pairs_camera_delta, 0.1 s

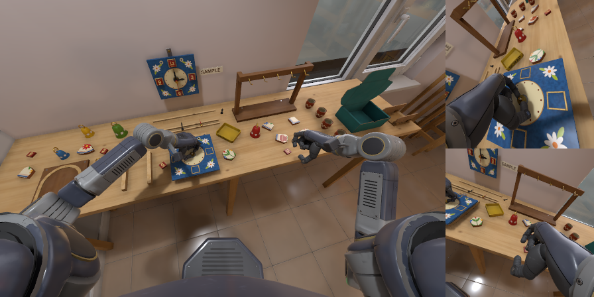R 266 15 597, -34 54 77, -18 -84 52, 19, tips 17 23 107, 17 71 107, 6 43 74, -9 40 66, -21 39 59. L -136 24 714, 0 58 82, -71 57 -40, 7, tips 25 -32 107, 18 -63 109, 7 -45 62, -11 -43 56, -22 -42 51. Base. Head 0 55. Camera 1488, 0 -57 -82

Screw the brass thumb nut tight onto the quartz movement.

R: position x=+0 y=+0 z=+0 rotation rx=+0.0 ry=-0.1 rz=+0.0 grip=+1 thumb thumb_x=+0 thumb_y=+0 thumb_z=+0 index index_x=+0 index_y=+0 index_z=+0 middle middle_x=+0 middle_y=+0 middle_z=+0 little little_x=+0 little_y=+0 little_z=+0 | L: position x=+0 y=+0 z=+0 rotation rx=+0.0 ry=+0.3 rz=+0.5 grip=-7 thumb thumb_x=-1 thumb_y=-3 thumb_z=-2 index index_x=+1 index_y=+4 index_z=-2 middle middle_x=+0 middle_y=+0 middle_z=+0 ring ring_x=+0 ring_y=+0 ring_z=+0 little little_x=+1 little_y=+1 little_z=+1 | base forward=+0 left=+0 turn_left=+0.0
